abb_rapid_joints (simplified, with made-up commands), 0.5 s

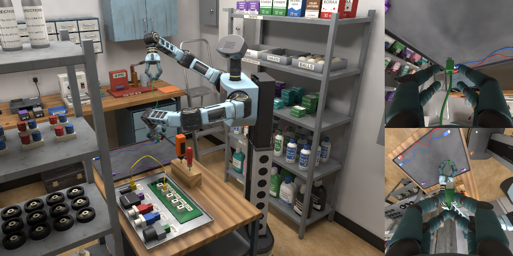R joints 119 28 -80 66 -56 101 51, 499 -82 448, 0 42 -91, -100 0 0, 10, tips 19 -12 129, 19 14 131, -19 5 130, -19 -5 130. L joints 88 26 -100 79 -56 59 31, 500 -17 116, -15 -58 -80, 98 -18 -6, 32, tips 18 24 131, 19 -24 131, -19 -24 131, -19 24 131. Torso joints 734. Base. Camera 452 1636 884, -9 -91 -40, -99 10 -2
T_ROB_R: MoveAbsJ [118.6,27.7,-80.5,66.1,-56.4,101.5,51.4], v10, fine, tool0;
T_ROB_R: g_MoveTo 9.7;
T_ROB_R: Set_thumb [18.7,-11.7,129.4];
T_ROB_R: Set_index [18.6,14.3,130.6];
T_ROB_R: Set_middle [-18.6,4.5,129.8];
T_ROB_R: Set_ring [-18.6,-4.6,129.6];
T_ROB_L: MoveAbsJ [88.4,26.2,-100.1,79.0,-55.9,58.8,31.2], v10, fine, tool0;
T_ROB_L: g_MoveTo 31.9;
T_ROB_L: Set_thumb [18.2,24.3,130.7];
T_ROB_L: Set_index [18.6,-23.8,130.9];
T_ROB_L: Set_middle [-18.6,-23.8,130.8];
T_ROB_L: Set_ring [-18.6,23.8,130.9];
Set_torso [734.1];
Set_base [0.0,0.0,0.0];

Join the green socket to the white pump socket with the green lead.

T_ROB_R: g_MoveTo 0.0;
T_ROB_R: Set_thumb [18.8,18.6,110.2];
T_ROB_R: Set_index [18.6,-31.6,92.6];
T_ROB_R: Set_middle [-18.6,-35.7,91.1];
T_ROB_R: Set_ring [-18.6,35.8,90.9];
T_ROB_L: MoveAbsJ [87.5,21.5,-100.7,75.3,-56.5,59.3,31.0], v50, fine, tool0;
T_ROB_L: g_MoveTo 29.4;
T_ROB_L: Set_thumb [18.2,23.4,131.7];
T_ROB_L: Set_index [18.6,-22.9,131.3];
T_ROB_L: Set_middle [-18.6,-22.9,131.3];
T_ROB_L: Set_ring [-18.6,22.9,131.3];
Set_base [0.0,-0.1,0.0];
